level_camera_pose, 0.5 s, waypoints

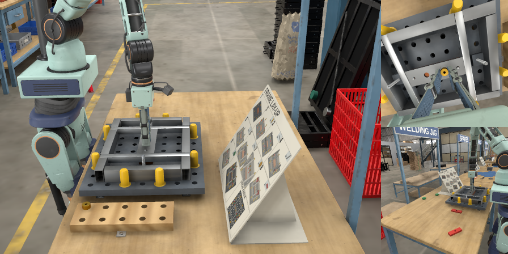R -151 598 1219, 0 100 1, 1 1 -100, 22. Base. Camera 1523, -1 42 91, 100 2 0
R462650555500600501501501400022 B500500500

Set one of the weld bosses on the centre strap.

R461650555500600500501500400012
